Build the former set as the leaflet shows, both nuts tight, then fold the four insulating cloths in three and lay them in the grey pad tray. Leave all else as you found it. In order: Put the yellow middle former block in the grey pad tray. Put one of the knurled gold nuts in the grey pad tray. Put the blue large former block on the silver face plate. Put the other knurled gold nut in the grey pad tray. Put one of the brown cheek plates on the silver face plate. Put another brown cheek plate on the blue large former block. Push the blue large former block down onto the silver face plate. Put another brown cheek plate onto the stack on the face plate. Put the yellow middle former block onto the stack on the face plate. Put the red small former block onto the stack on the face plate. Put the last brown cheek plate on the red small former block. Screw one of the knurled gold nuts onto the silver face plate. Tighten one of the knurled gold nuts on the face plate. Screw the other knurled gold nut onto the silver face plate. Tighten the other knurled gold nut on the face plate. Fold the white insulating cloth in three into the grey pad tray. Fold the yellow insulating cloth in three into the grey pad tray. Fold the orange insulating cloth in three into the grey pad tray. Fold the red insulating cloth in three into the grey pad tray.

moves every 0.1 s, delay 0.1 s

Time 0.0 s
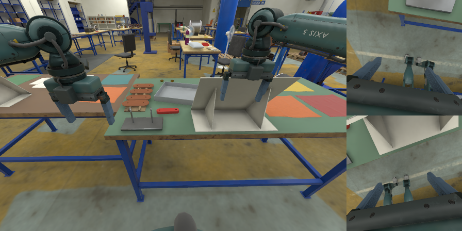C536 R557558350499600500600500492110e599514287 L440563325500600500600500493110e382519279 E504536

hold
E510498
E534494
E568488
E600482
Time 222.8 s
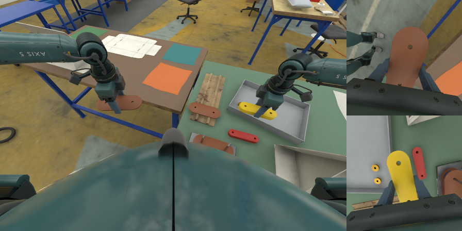C555 R586613332501600500462500408045e625532272 L448600332500600500496500600071e389525291 E500555

R459494485e493493511
R460497483e492498512
R460500482e489499516
R461502482e487498518
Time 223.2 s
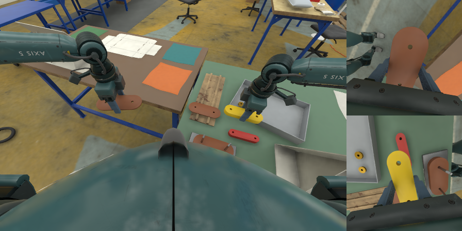C555 R568610326500600500463501407045e622529278 L448600332500600500496500600071e389524291 E500555

R461503481
R461503480
R464503480
R475504482
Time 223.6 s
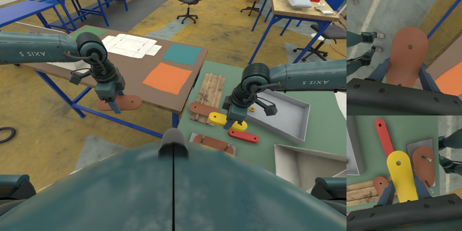C555 R553612318500600500463500407045e616529286 L448600332500600500496500600071e389525291 E500555

R485504485
R493503492
R498501498500499500500
hold
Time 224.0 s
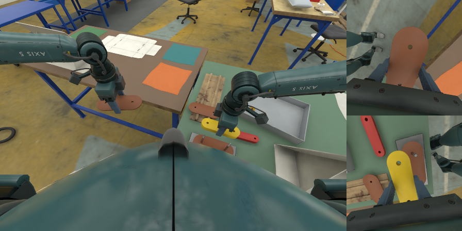C555 R545614312500600500463500407045e612530290 L448600332500600500496500600071e388525291 E500555

hold
R500500496
R498500492
R497500488
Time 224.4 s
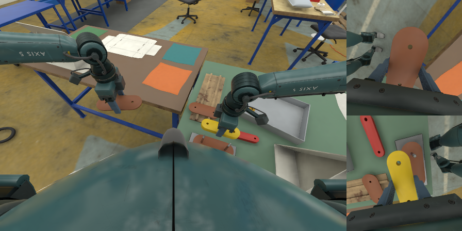C555 R545614311500600500464500407045e612530290 L448600332500600500496500600071e389525291 E500555

R496500486
R495501485e500500501
R495501485499500501500e499499501
R497502490e498500501
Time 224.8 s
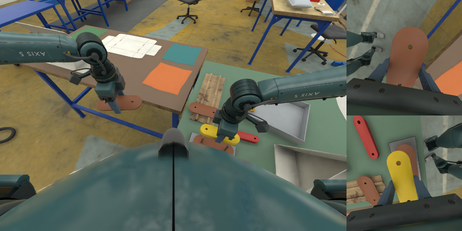C555 R543614305500600500464500407045e612531291 L448600332500600500496500600071e389525291 E500555

R498503495
R499502498
hold
hold
R500501500500500500506
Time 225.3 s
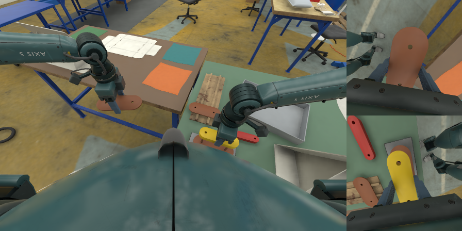C555 R542615303499600500464499407045e611531291 L448600332500600500496500600071e389525291 E500555

R500502500
R500504500
R499505500
R499505500
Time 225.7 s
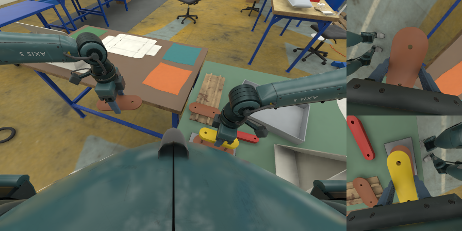C555 R542616303499600500464499407045e611532291 L448600332500600500496500600071e389525291 E500555

R500504500
R500504500
R500505500
R500506500
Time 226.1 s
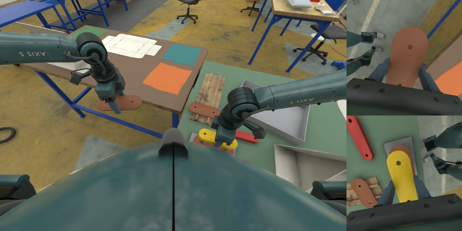C555 R542619303499600500464499407045e611533292 L448600332500600500496500600071e389525291 E500555

R500506500
hold
hold
hold
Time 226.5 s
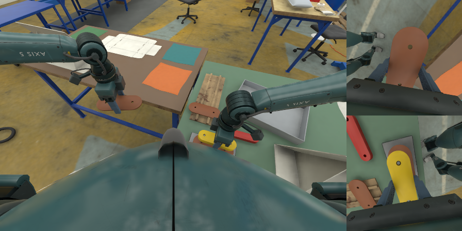C555 R542621303500600500464499407045e610534292 L448600332500600500496500600071e389525291 E500555

R501500500500501500500
hold
R500501500
R500502500
R500503500
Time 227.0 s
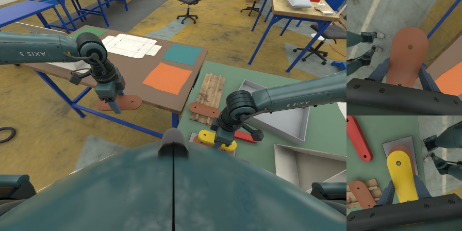C555 R542621303499600500463499407045e610535292 L448600332500600500496500600071e389525291 E500555

R500504500
R500504500
R500503500
hold
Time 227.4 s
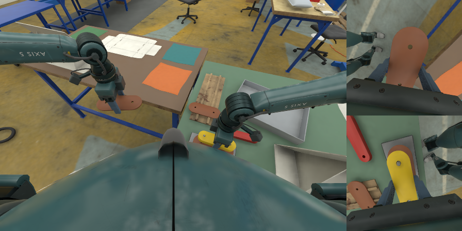C555 R542623303500600500463499407045e610536292 L448600332500600500496500600071e389525291 E500555

hold
hold
R500503499
R500507499
R500510500
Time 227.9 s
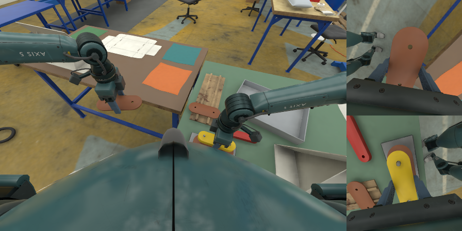C555 R542623303499600500463499407045e610536292 L448600332500600500496500600071e389525291 E500555

R500513500
R500514500
R500513500
R500510500e496503503
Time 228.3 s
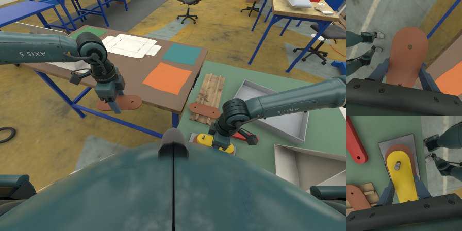C555 R542629302500600499463499407045e609539293 L448600332500600500496500600071e389525291 E500555

R500507500
hold
hold
hold
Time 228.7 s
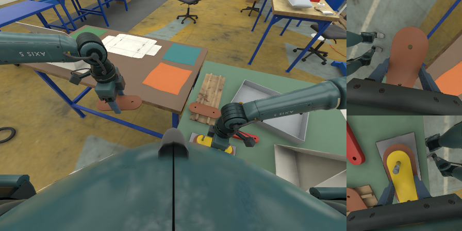C555 R542633303500600500463499407045e608541294 L448600332500600500496500600071e389525291 E500555

R500500499500500500519
hold
R500500500
hold
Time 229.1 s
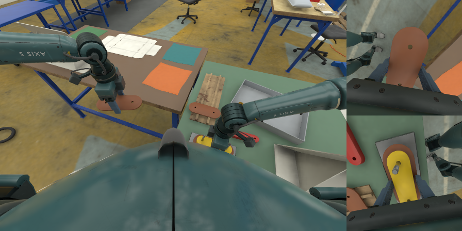C555 R542633302499600500463500407055e608541294 L448600332500600500496500600071e389525291 E500555

hold
hold
R500490500
R500479500
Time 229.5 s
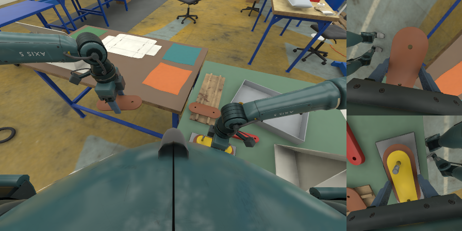C555 R542632302500600500463499407064e608541294 L448600332500600500496500600071e389525291 E500555

R500468500
R500462500
R500467500
R500478500
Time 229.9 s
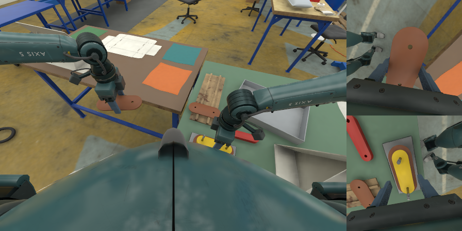C555 R542618303499600500463500407064e611534292 L448600332500600500496500600071e389525291 E500555

R500489500
hold
hold
R508501504e505496495
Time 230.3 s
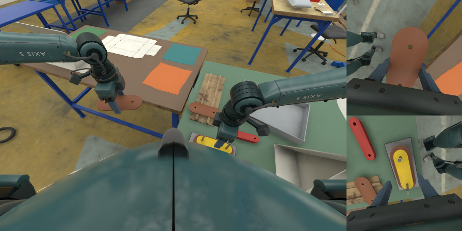C555 R542614302499600500463499407064e612531290 L448600332500600500496500600071e389525291 E500555

R518502508
R526502511501499500500
R532502514501498499500
R535502515500498499500
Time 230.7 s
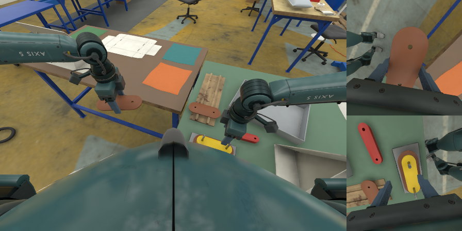C555 R551614306500600500464500407064e616530285 L448600332500600500496500600071e388525291 E500555

R534503515
R533507514500499500500
R531511512
R529515511500499499500
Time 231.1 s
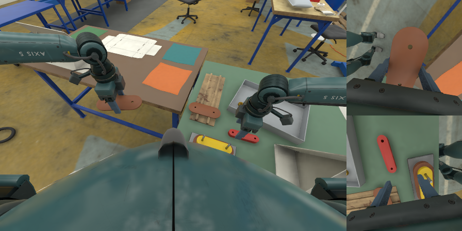C555 R566617313500600500466500406064e624531275 L448600332500600500496500600071e388525291 E500555

R528520510
R526525508
R524526506
R519521505501499500500
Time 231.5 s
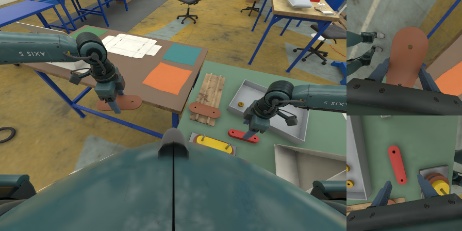C555 R578626317500600500467500406064e626535271 L448600332500600500496500600071e388525291 E500555

R512514503
R506507502500500500500
R502502501
hold
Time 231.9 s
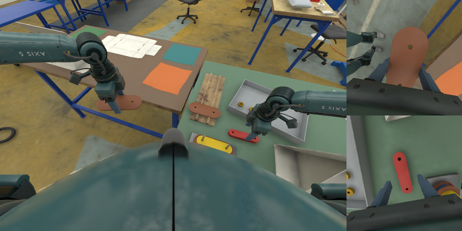C555 R583631318500600500467500405064e626537270 L448600332500600500496500600071e389525291 E500555

hold
R500504500
R500509500
R499514500
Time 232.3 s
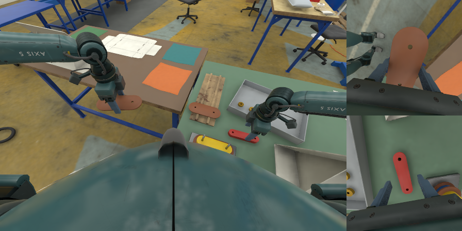C555 R583633318500600500467500406064e626537271 L448600332500600500496500600071e389525291 E500555

R499517501
R500519501
R500518501
R500514500
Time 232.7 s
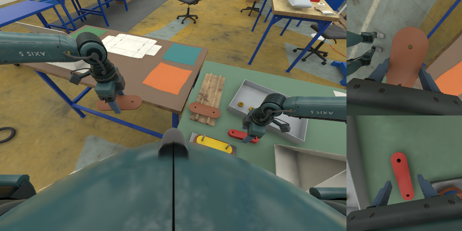C555 R583640318500600500467500406064e625540274 L448600332500600500496500600071e389525291 E500555

R500510500e499509500
Re500506499
hold
hold
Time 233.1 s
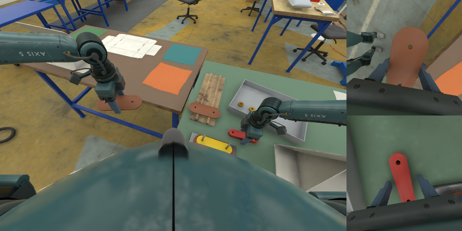C555 R583644318500600500467500406064e624543275 L448600332500600500496500600071e388524291 E500555

hold
R500500500500500500460
R500500500500500500460
R500500500500500500460
R500500500500500500460
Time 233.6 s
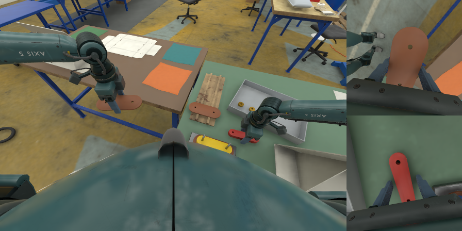C555 R583644318500600500467500406054e624543275 L448600332500600500496500600071e389525291 E500555

R500500500500500500460
R500500500500500500464
hold
hold
R500494500 L510501501500501500500
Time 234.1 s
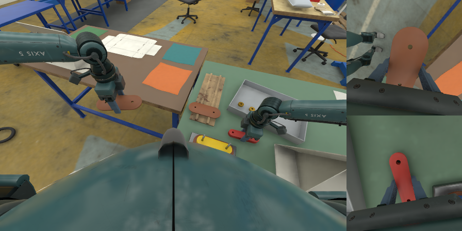C555 R583644319500600500467500406035e624543275 L448600332500600500496500600071e389525291 E500555

R501488501 L521503501500503500500
R501482502 L532505502500504500500
R501477502 L540506502500505500500
R501475501 L543505502500506500500
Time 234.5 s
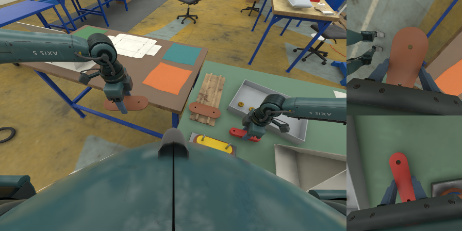C555 R583639319500600500467500406035e625541273 L456601333500600500500500600071e394525296 E500555

R502476501 L542505503500506500500e535500522
R503477502 L542506503500506499500
R505478503 L543506503500506499500
R509481503 L542506503500505500500
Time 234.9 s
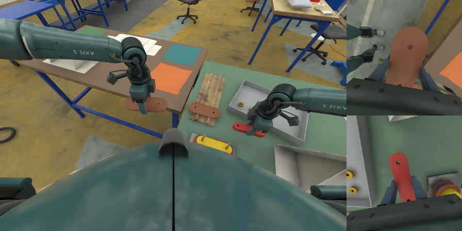C555 R584629320500600500467500406035e627538269 L475604334500600500509500600071e410526306 E500555

R511482504 L542506502501505500500
R515484505 L541506500501506500500
R517485505 L541505497500506499500
R519486505 L541505493500505499500
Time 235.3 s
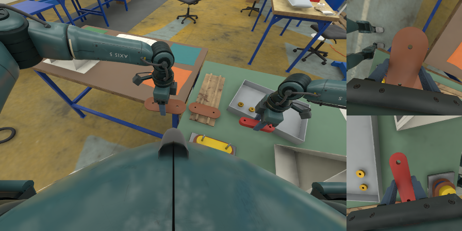C555 R589621321500600500467500405035e629536265 L494607334499600500518500598071e426529312 E500555

R520487506 L540506489500505500500
R520487506 L539505486500505500500
R520487506 L539505484500504500500e535502500
R520487506 L539505484501504500500
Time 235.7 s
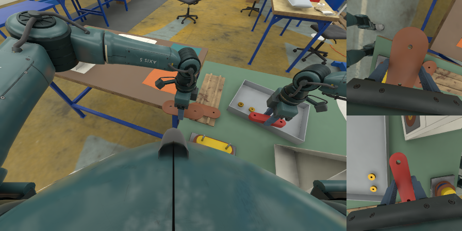C555 R597615324500600500467500406035e631535260 L512610330500600499525501597071e442533314 E500555

R520487505 L540505484501505499500
R520487506 L540505484500505499500
R520487506 L539506485500505500500
R520488506 L538506484500504500500
